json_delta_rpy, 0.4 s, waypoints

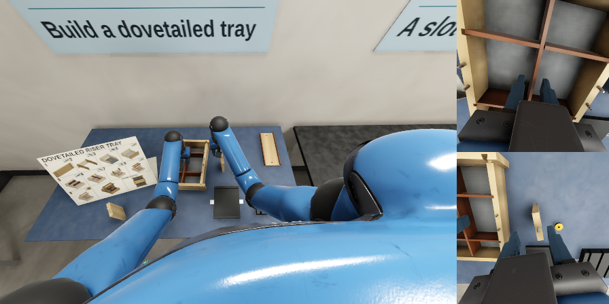R 528 -112 166, 6 2 -100, -13 -99 -3, 50. L 587 85 74, 1 0 -100, -33 -94 0, 30. Base. Camera 97 -21 855, 51 -17 -84, -31 -95 0

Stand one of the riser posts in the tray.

{"right": {"position": {"x": -0.1, "y": 0.1, "z": 0.0}}, "left": {"position": {"x": -28.6, "y": 68.8, "z": 45.2}, "rotation": {"roll": 0.2, "pitch": 0.4, "yaw": 6.8}, "grip": 0.53}}
